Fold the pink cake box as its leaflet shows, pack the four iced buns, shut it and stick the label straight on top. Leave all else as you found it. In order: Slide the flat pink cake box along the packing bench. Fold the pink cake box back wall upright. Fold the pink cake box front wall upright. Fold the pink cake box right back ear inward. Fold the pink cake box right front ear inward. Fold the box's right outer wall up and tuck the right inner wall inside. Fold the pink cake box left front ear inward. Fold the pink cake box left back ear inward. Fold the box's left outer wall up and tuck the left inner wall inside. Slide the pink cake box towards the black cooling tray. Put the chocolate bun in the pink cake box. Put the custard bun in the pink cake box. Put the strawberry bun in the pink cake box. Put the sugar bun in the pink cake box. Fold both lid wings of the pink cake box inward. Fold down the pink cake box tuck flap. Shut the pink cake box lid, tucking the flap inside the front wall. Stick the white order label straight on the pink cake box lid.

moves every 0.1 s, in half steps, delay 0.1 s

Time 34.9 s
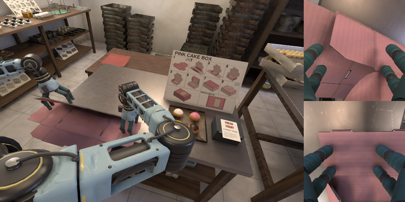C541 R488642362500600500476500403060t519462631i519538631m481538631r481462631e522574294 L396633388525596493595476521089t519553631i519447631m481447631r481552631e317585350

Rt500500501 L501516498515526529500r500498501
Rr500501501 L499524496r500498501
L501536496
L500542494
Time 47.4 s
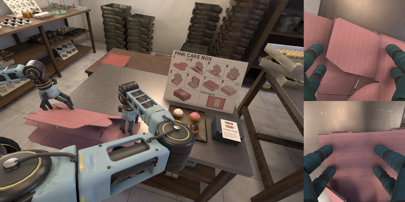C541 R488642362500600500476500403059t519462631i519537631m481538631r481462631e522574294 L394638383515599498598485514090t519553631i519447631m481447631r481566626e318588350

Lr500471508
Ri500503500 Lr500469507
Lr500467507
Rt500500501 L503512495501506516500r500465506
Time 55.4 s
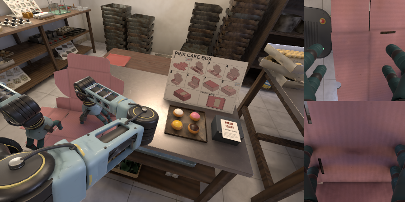C541 R445642368500600505401500514112t519433630i519566631m481566631r481433631e502582315 L407634335487597521517481597090t519553631i519447631m481447631r481553631e346588357

R499516498t500504501
hold
Rt500504502 L498500501
hold
Rt500505502
Rt500505502
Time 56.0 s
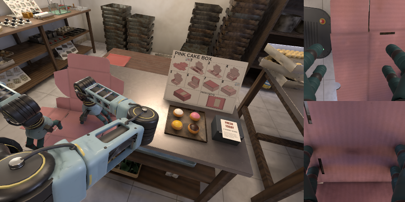C541 R445642368500600505401500514112t519433630i519566631m481566631r481434631e502582315 L406634335487597521517481597090t519553631i519447631m481447631r481553631e345588357

R501516502502502499500
R500516508502506499500t500505502
R502516514502508499500
R501516518502510499500
R502516522502512499500t500506502
R502516522502512499500t500506503m500499500
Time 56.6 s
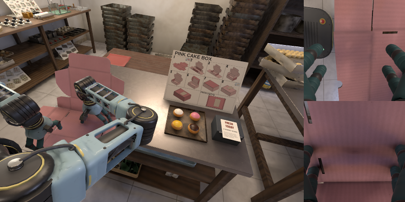C541 R445642369501600505401500517112t519433631i519567631m481567631r481434631e501582316 L406634335487597521517481597090t519553631i519447631m481447631r481553631e345588357

R505516524502512499500
R505516524502512499500
R504516520502510499500t499506502i500498500
hold
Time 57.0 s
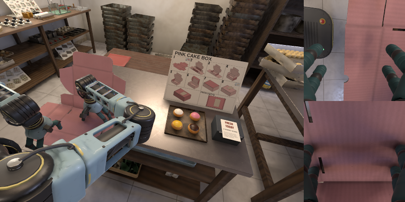C541 R445642372502600504403501523112t520434631i519567631m481567631r481434631e499582317 L406634335487597521517481597090t519553631i519447631m481447631r481553631e345588357

R503516510m500498500
R504516505502502501500t498505502i500497501
Rr500501500
Ri500497502m500498501
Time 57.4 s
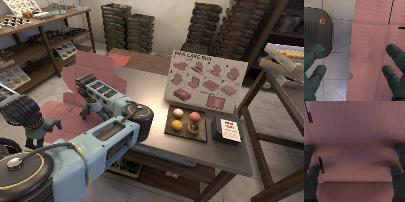C541 R445642373502600504403501525112t519434631i519567630m481566630r481434631e498582318 L406634335487597521517481597090t519553631i519447631m481447631r481553631e345588357

Rt498506502i500497502
Ri500496502 L499518511504502499500e497490503
Rm500498501 L497546524514506498500e493476510
L493572540522510498500e492464515
L490588553528512496500e491470511
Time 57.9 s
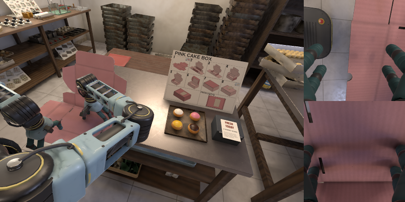C541 R445642373502600504403501525112t519434631i519567630m481566631r481434631e499582318 L406636336488597523518479596090t519553631i519447631m481447631r481553631e345587357

Rt498506502i500495502m500498501 L496576564524510497500
L503548576518508497500
L509508568
Rm500498501 L508474550506502498500r500498501
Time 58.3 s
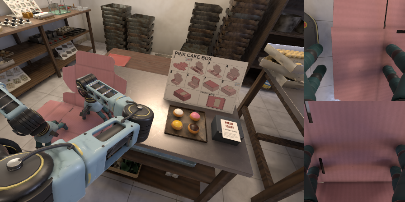C541 R445642373502600504403500525112t519434631i519567631m481566631r481434631e499582318 L405647345491593536523466591090t519553631i519447631m481447631r481555630e343583359

L505446530
Ri500494502m500499501r500500501 L503422516
Ri500494503 L506412519m500503501
L510410528i500503501m500504501
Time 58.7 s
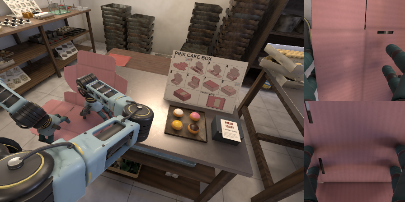C541 R445642374502600504403500526112t518434631i519567631m481566631r481434631e499582318 L406641351492592539523464590092t519553631i519444630m481444630r481553631e342579360

Ri500494503m500499501 L513418546497500497500i500504501m500505501
L516428562497504490500m500506502
L517444574497506484500i500504501m500507501
Ri500493502r500500499 L518460584500508477500
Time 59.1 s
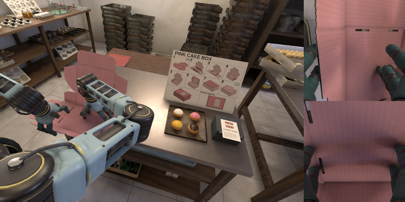C541 R445642374501600505404500526112t518434631i519567631m481566632r481434632e499582318 L408629356494592538523464590091t519553631i519446631m481444631r481553631e340573361

Rt499506503m500499500 L517480587507508475500m500507501
L518500591520508475500i500504501e456494492
L517518578527506478500
L512532557525504484500m500508501
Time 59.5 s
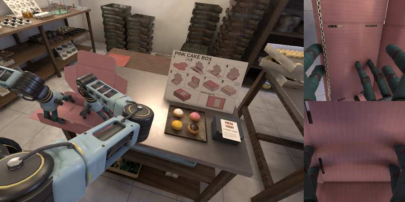C541 R445642374502600505404500526112t518434631i519566631m481565632r481434631e499582318 L411625370508590542522457588090t519553631i519447631m481445631r481553631e332571360

L508532533
L505524517m500508501
Ri500493503m500500499 L503516510506500498500i500504501
Lm500508502
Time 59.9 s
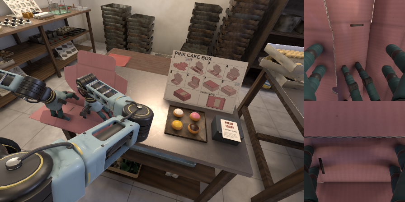C541 R445642374502600505404500526112t518434631i519566631m481565632r481434631e498581318 L412628375512587548521450584090t519553631i519447631m481446631r481553631e331572359

Rt500507502
hold
Rm500501500
hold
Ri500492502
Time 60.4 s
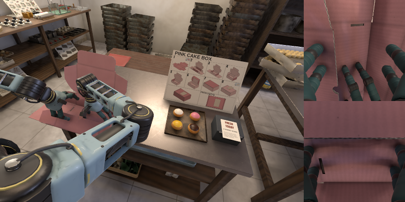C541 R445642373502600505404500526112t518434631i519566631m481566631r481434631e498582318 L412628375513587548522451584089t519553631i519447631m481447631r481553631e331572359

Lm500508502
hold
Rt501507502 Li500502501
Ri500492503
L499502502502498499500
R502516499 L497484490494500502500
Rm500499500 L492472473487498506500
Rm500499501r500500501 L489470455483496513500
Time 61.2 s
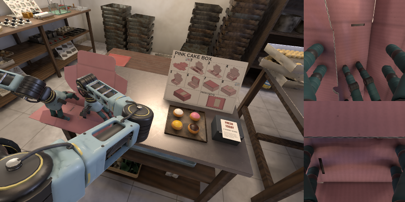C541 R445642374502600505403500526112t519434631i519567630m481567631r481434631e499582318 L412627374512588546522453585089t519553631i519448632m481448632r481553631e330571360

Ri500491504 L488478443482494518500i500501500
L489490441487492520500i500499499m500504500
L489506447487494518500i500498499m500502500
L490524459483496513500m500500499
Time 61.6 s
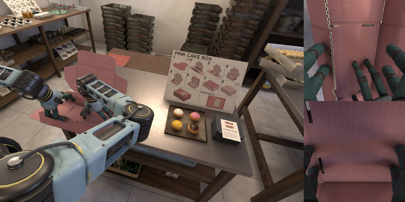C541 R445642374501600505403500526112t519434631i519567631m481566631r481433631e499581317 L410624366504592538523462590088t519553631i519449631m481453632r481553631e334570361

Ri500491503r500501500 L492542471474500505500m500498500
Rt499507503 L492558488465502500500m500497500
L493568498460502497500m500496500
Ri500491503m500499500r500501500 L495570504457502496500m500496499
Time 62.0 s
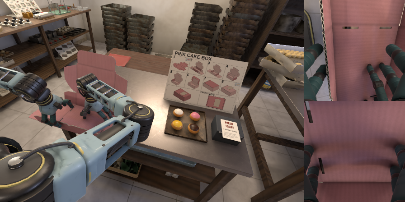C541 R445642374501600505403500526112t519434631i519566631m481566631r481434631e499581317 L409629362500596528524472593089t519553631i519447631m481451632r481553631e334573360

Rt499507503i500491503 L497568503460502497500
L499564502465502500500
Ri500491503 L500550500473500502500
Rt499507503 L500534500
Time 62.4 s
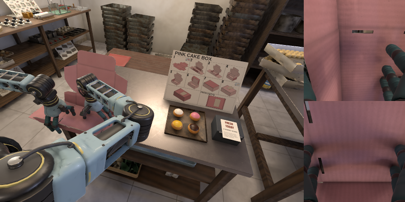C541 R445642374501600505403500526112t519434631i519566631m481566631r481434631e499581317 L408640362501600507525493597090t519553631i519447631m481447631r481553631e332578358

L500518500
hold
Rr500501500
Rt499508502
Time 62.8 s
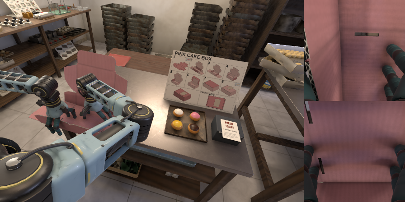C541 R445642374502600505403500526112t518434631i519566631m481566631r481434631e498581318 L408642361501600502524498597090t519554631i519447631m481446631r481553631e332579358

Lt500499500m500501500
R507506494502500499500 Lt500495500i500505500r500495500
R512484484502502499500
R537472470502504499500 Lt500498500i500501500m500502500r500498500
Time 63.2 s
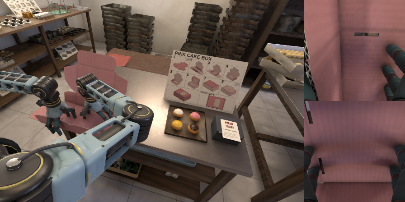C541 R445642373501600505404500526112t518434631i519566631m481566631r481434631e499581317 L408643362501600502524498597089t519553631i519448631m481447631r481553631e332579358

R576472461r500499500 Lt500494501i500508501m500511501r500491501
R612478455t501498499i500499500m500501500
R634488451t501494498i500506498 Lt500492501i500510501m500511501r500489501
R644494450500500500500t501494498i500507497 Lt500491501i500507500m500507500r500488501
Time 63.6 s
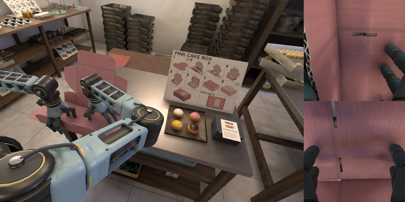C541 R454639369502600506404500528102t518440633i519558634m481566631r481434631e507580311 L408642362501600502524497597080t519551631i519455632m481454632r481550631e332579358

R646496449i500506498 Lt500491501i500505500m500505500r500488501
R648496451m500499500 Lt500490500i500504499m500504499r500488500
R648496451t500499500 Lt500490500i500504499m500504499r500488500
R641498469 Lt500490500i500504499m500504499r500487500
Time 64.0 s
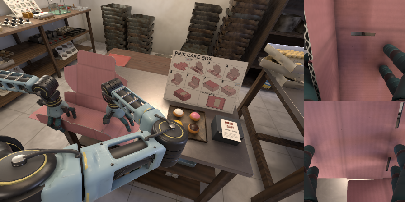C541 R479638361501600506404499528112t518435631i519566631m481566631r481434631e522576292 L408642363501600503524497597068t519547630i519462631m481462631r481546631e332579358

R628498504 Lt500490501m500503500
R606500548496500499500 Lt500492501i500501500m500501500r500491501
R582502589494500500500e473498564
R561502616494500500500 Li500499500m500499500r500494500e507498502
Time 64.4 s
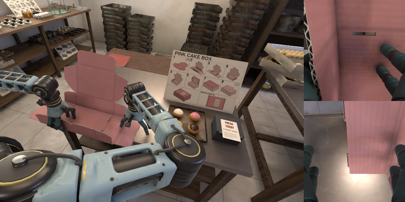C541 R497638360501600506404499528112t518434631i519566631m481566631r481433631e525574287 L409642362501600503524497597064t519544631i519465631m481464631r481543631e332579358

R548502630494500500500 Lt500494500i500498500m500498500r500495500
R525502622494500500500 Lt500495500r500496500
R492502602 Li500498500
R462502563 Lm500499500
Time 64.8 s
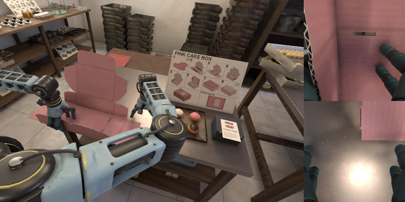C541 R506639378500600501404500528112t518434631i519566631m481566631r481433631e517575302 L409642362501600503524497597064t519544630i519463631m481462631r481542630e332578358

R444500521 Lm500499500
R444500479 Li500499500r500497501
R451500448504500499500 Lm500499500
R457500429506500498500
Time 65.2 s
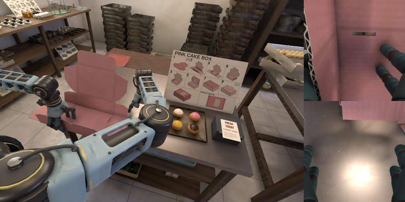C541 R499639384500600500404500528112t518434631i519566631m481566631r481434631e512575308 L409642362501600503525497597066t519544630i519462631m481461631r481543630e332578358

R455500424508500498500
R445500426510500497500 Li500499500
R435500435513500496500
R425500449516500497500
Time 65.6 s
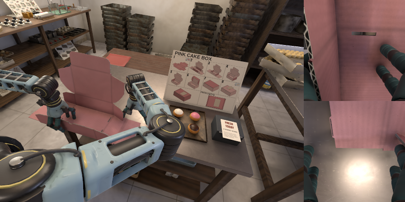C541 R493639374502600504404501528112t518434631i519566631m481566631r481434631e518576300 L409642362501600503524497597066t519544630i519462631m481461631r481543631e332578358

R419500465518500497500
R412500478518500497500
R410500484517500495500
R415500500517500495500
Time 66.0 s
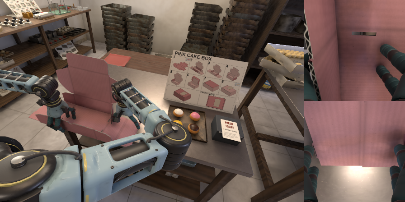C541 R482639368504599514404500529112t518434631i519565632m481566631r481434631e520577296 L409642362501600503524497597066t519544630i519461631m481461631r481543631e332578358

R423500522515500496500i500502499
R439500534512498499500m500505498
Ri500501500m500506498
R489500505502500499500i500499500m500506498
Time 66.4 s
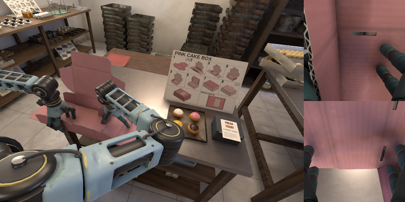C541 R470639370507597522404500529112t518434631i519566631m481562632r481434631e516579301 L408642362501600503524497597066t519544630i519461631m481461631r481543631e332578358

R516500477498500501500i500499500m500505498
R537500464492500502500
R552500470490500503500
R558500485487500504500
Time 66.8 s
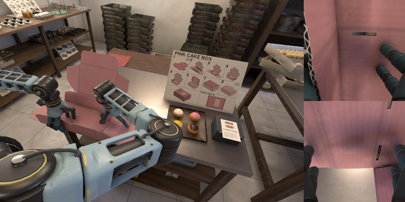C541 R471639368506598521404500528112t518434631i519566631m481568630r481434631e518579298 L408642362501600503524497597066t519544630i519461631m481461631r481543631e332578358

R560498499487500504500e513486486
R551498504488500503500m500500501e508486493
R532498503492500502500m500498501
hold
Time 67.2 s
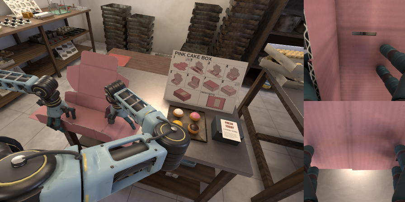C541 R479639368504599515404500528112t518434631i519566631m481569630r481434631e520577296 L408642362501600503524497597066t519544630i519461631m481461631r481543631e332578358

R504498501
hold
hold
hold
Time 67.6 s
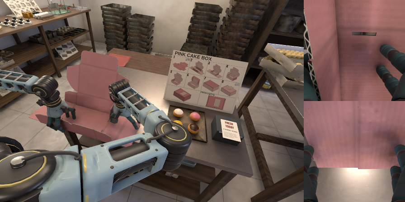C541 R481639368504599514404500528112t518434631i519566631m481566631r481434631e520576296 L408642362501600503524497597066t519544630i519461631m481461631r481543631e332578358

hold
hold
hold
R498500501
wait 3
R522496462492500502500
R547494426487500504500
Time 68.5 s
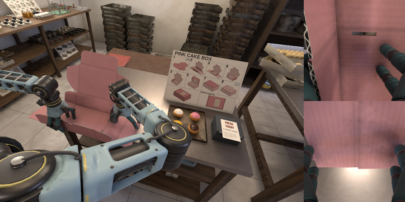C541 R481639368504599513404500528112t518434631i519566631m481566631r481434631e520576296 L408642362501600503524497597066t519544630i519461631m481461631r481543631e332578358

R567492393481500506500
R571492377479500506500
R552496370481500506500
R527498365
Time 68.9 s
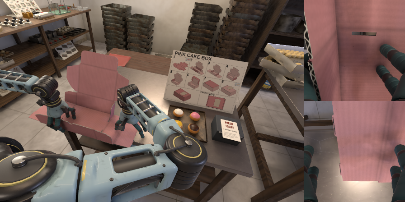C541 R491638353501600505404500528112t518434631i519566631m481566631r481434631e526574285 L408642362501600503524497597066t519544630i519461631m481461631r481543631e332578358

R500502363
R479502364
R460504378
R446504401
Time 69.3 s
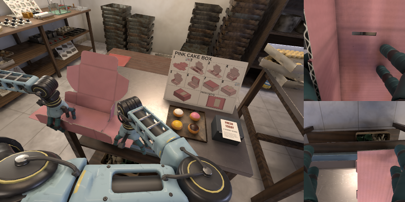C541 R491638332500600502404500528112t518434631i519566631m481566631r481434631e530570269 L409642362501600503524497597066t519544630i519461631m481461631r481543631e332578358

R436504446
R436504489496500501500
R455502532
R480502560496500501500e490522572
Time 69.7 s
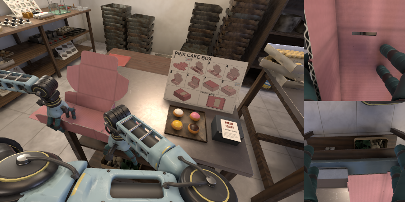C541 R483639324500600501404500528112t518434631i519566631m481566631r481434631e530569264 L408642362501600503524497597066t519544630i519461631m481461631r481543631e332578358

R493500577496500501500e488516574
R497498582496500501500
R487498583496500501500
R473498581494500502500
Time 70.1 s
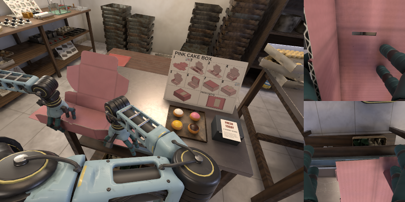C541 R481639335499600498404500528112t518434631i519566631m481566631r481434631e528572275 L409642362501600503524497597066t519543630i519461631m481461631r481543631e332578358

R457498573492500502500
R442500565490500503500
R434500559488500503500
R430500554485500504500
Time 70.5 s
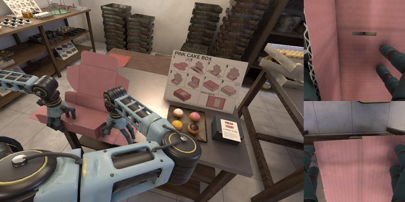C541 R475639346498600493404500528112t518434631i519566631m481565631r481434631e524576288 L409642362501600503524497597066t519543630i519461631m481461631r481543631e332578358

R427498534485500504500
R426498511485500504500i500503499
R441498498i500505498
R469500494i500506498
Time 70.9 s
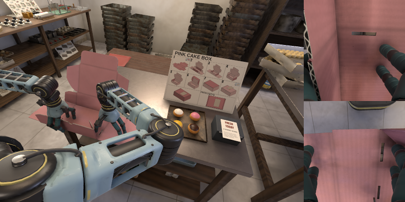C541 R464639351496599485404500528112t518434631i519562632m481566631r481434631e517579301 L409642362501600503524497597066t519543630i519461631m481461631r481543631e332578358

R507500502502500499500i500506498
R538500508508500500500
R554500501512500499500
R556500486513500496500
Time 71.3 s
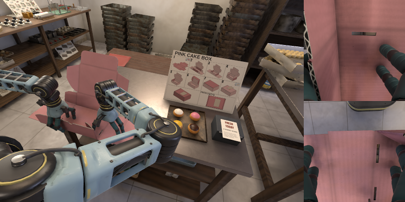C541 R465639352496599486404500528112t518434631i519568630m481566631r481434631e516579302 L408642362501600503524497597066t519543630i519461631m481461631r481543631e332578358

R552500472513500496500i500501500
R546498466513500496500
R531498472i500500501
Ri500498501
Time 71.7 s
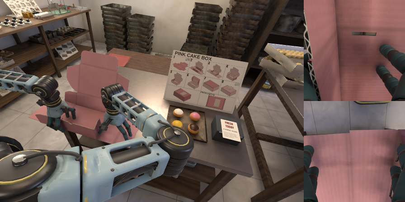C541 R473639348497600493404500528112t518434631i519569630m481566631r481434631e521577293 L408642362501600503524497597066t519543630i519461631m481461631r481543631e332578358

R506500492501500498500i500497501
hold
hold
hold
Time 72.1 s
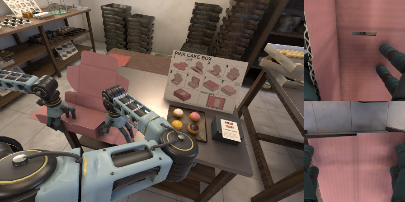C541 R475639347498600494404500528112t518434631i519566631m481566631r481434631e523577290 L408642362501600503524497597066t519543630i519461631m481461631r481543631e332578358

R539486483507504510500t500506500i500494500m500494500r500506500
R577476465515506523500t500512500i500488500m500488500r500513500
R608474448520510534500t500511500m500488500r500512500
R617482437521510542500t500511500i500490500m500489500r500511500 L496512495495500504500
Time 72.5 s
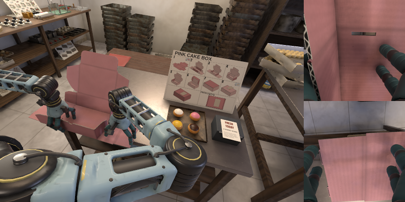C541 R481637344492600498405493530099t518443632i519558632m481558631r481442631e526575284 L408642362501600503525497597065t519543630i519461631m481461631r481543631e332578358

R614500433517512545500t500511500i500490500m500489500r500511500
R607514431514512548500t500511500i500490500m500489500r500512500 L497512497
R597528434512512549500t500510500i500490500m500489500r500511500
R588538439511512547500t500509500i500490500m500489500r500510500
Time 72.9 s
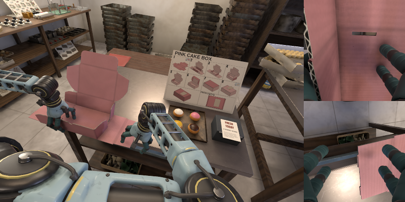C541 R497638334468594508412467533074t519456632i519546632m481545631r481455631e530566260 L408642362501600503524497597066t519543630i519461631m481461631r481543631e332578358

R566556456509510533500t500504500i500491500m500496500r500504500
R541570476506508519500t500503500i500496500m500496500r500504500
R512580492t500500499i500501500m500500499r500501500
R489578505t500505499i500494499m500492499r500508499
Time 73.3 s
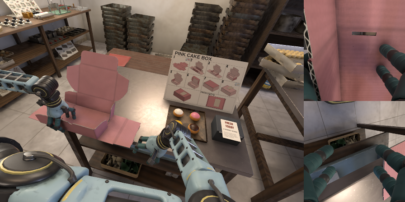C541 R507648328452586514421450536059t519463631i519538632m481538631r481462631e529564252 L409642362501600503524497597066t519543630i519461631m481461631r481543631e332578358

R460556514t500501500i500498500m500498500r500502500
R441522519t500506500i500492499m500492500r500508499
R439476520t500499500i500501500m500502500r500498500
R451440516501498498500i500501500m500502500
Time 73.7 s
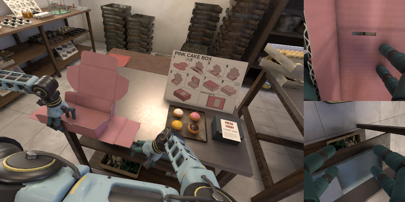C541 R502654330452586514421450536051t519467631i519534631m481533631r481467631e530567256 L409642362501600503524497597065t519543630i519461631m481461631r481543631e332578358

R463414515506492498500
R467402516508486498500
R462400519512476497500m500509501
R457402525515468496500m500513501
